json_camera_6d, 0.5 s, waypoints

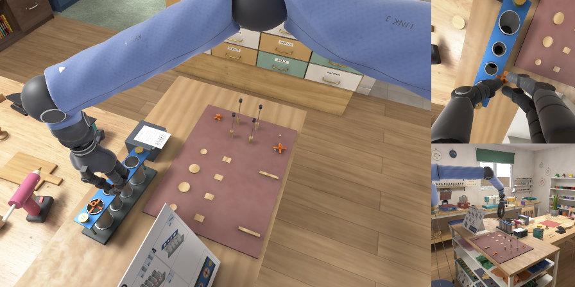R -299 121 842, 6 62 78, 99 4 -11, 2, tips 0 -13 177, 15 15 178, -15 8 176. Base. Camera 909, 2 -63 -77
{"arm": {"position": [-0.299, 0.121, 0.842], "rotation": [0.101, -0.785, 0.611, 0.993, 0.044, -0.107], "gripper": 0.002, "thumb": [0.000, -0.013, 0.177], "index": [0.015, 0.015, 0.178], "middle": [-0.015, 0.008, 0.176]}, "base": [0.000, 0.000, 0.000]}

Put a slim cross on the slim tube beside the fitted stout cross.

{"arm": {"position": [-0.329, 0.116, 0.859], "rotation": [0.100, -0.791, 0.604, 0.994, 0.052, -0.096], "gripper": 0.000, "thumb": [0.000, -0.009, 0.175], "index": [0.015, 0.009, 0.176], "middle": [-0.015, 0.008, 0.176]}, "base": [0.000, 0.000, 0.000]}
